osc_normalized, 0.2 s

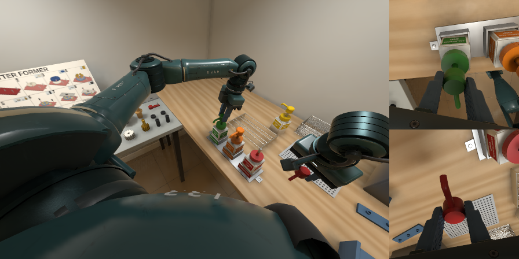R 412 -125 176, 28 -13 -95, 54 84 4, 30. L 523 180 159, -14 12 -98, -69 -72 1, 30. Base. Camera 96 44 533, 57 38 -73, 55 -83 0

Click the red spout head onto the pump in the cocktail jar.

[0.054, 0.151, 0.022, -0.070, -0.023, 0.178, 0.60, 0.000, 0.000, 0.000, 0.000, 0.000, 0.000, 0.60, 0.000, 0.000, 0.000]
